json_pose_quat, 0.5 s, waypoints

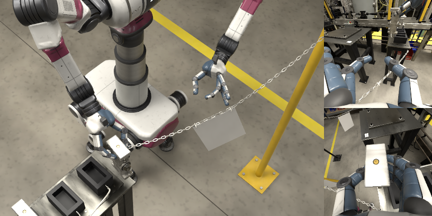R 444 -461 238, 80 -9 -60, -14 -99 -4, 34, tips 0 -28 145, 23 25 146, 0 25 146, -23 24 146. L 470 -47 177, 27 -94 -21, -96 -25 -10, 30, tips 0 25 145, 23 -103 129, 0 -22 146, -23 -98 133. Camera 1008 -914 1552, -36 43 -83, 73 68 4
{"right": {"position": [0.444, -0.461, 0.238], "rotation": [0.012, 0.891, -0.072, 0.449], "gripper": 0.034, "thumb": [0.000, -0.028, 0.145], "index": [0.023, 0.025, 0.146], "middle": [0.000, 0.025, 0.146], "ring": [-0.023, 0.024, 0.146]}, "left": {"position": [0.470, -0.047, 0.177], "rotation": [0.352, 0.598, -0.500, 0.518], "gripper": 0.030, "thumb": [0.000, 0.025, 0.145], "index": [0.023, -0.103, 0.129], "middle": [0.000, -0.022, 0.146], "ring": [-0.023, -0.098, 0.133]}}

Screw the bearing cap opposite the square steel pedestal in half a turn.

{"right": {"position": [0.369, -0.522, 0.219], "rotation": [0.001, 0.903, -0.009, 0.429], "gripper": 0.019, "thumb": [0.000, 0.003, 0.132], "index": [0.023, 0.005, 0.139], "middle": [0.000, 0.010, 0.141], "ring": [-0.023, 0.003, 0.139]}, "left": {"position": [0.465, -0.029, 0.179], "rotation": [0.402, 0.585, -0.552, 0.437], "thumb": [0.000, 0.024, 0.145], "index": [0.023, -0.102, 0.129], "ring": [-0.023, -0.102, 0.129]}}
